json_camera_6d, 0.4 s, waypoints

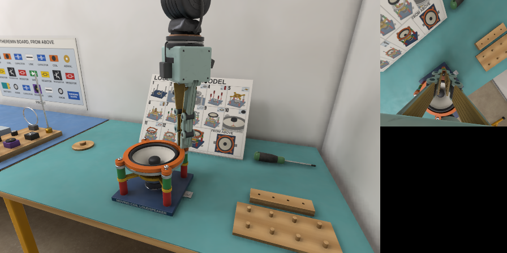R -16 34 576, -2 93 35, 45 32 -83, 10. Camera 375, 2 -93 -36
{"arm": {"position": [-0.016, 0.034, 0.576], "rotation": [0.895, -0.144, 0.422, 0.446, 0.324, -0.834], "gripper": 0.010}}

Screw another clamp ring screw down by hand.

{"arm": {"position": [-0.016, 0.034, 0.576], "rotation": [0.976, 0.095, -0.196, -0.217, 0.346, -0.913], "gripper": 0.007}}
